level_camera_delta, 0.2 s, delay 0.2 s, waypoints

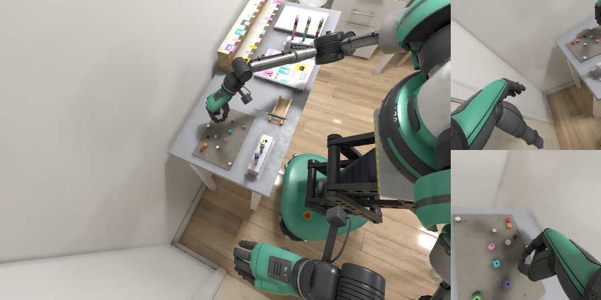R -89 686 428, 1 100 -9, -95 -1 -30, 3, tips 15 33 124, 16 58 126, 7 44 67, -10 41 60, -21 39 55. L 42 521 -37, 0 100 0, 98 0 -22, 96, tips 15 12 123, 21 -106 124, 4 -106 125, -13 -107 122, -28 -104 102. Base. Camera 1537, -9 92 39, 100 10 0

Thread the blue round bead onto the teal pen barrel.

R547438456500500500497t500507498i501493498m500500500r500500500l500501499 L500500500 B500500500
